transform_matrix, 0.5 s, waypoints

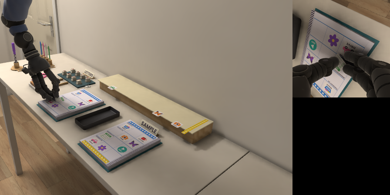R 638 49 -7, 27 -40 -88, -48 73 -48, 8, tips 0 -16 177, 15 14 178, -15 14 178. Camera 380 -1062 530, 51 74 -44, 84 -55 5
matrix: -0.837 -0.479 0.266 0.638 -0.548 0.733 -0.403 0.049 -0.002 -0.483 -0.876 -0.007; gripper: 0.008; thumb: 0.000 -0.016 0.177; index: 0.015 0.014 0.178; middle: -0.015 0.014 0.178

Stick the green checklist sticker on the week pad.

matrix: -0.816 -0.534 0.220 0.638 -0.577 0.743 -0.338 0.053 0.017 -0.403 -0.915 -0.011; gripper: 0.007; index: 0.015 0.014 0.177; middle: -0.015 0.014 0.177
